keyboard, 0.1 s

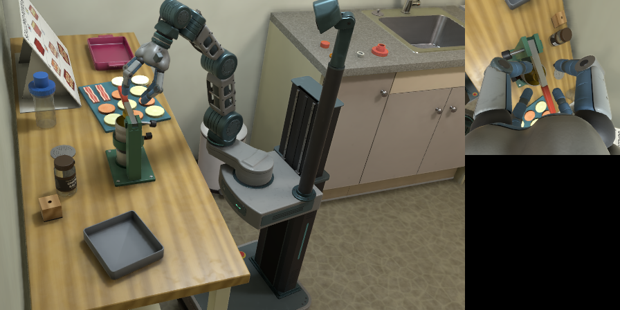R -199 832 1374, -38 85 -36, -76 -7 65, 64, tips 0 -39 158, 44 0 158, 0 44 158, -44 0 158. Base. Camera 2173, 7 60 80, 99 -11 0

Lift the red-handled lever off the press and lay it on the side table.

> a4 f4 w2 i3 q2 l1 x13 thumb 0 4 0 index -2 0 0 middle 0 1 0 ring -2 0 0
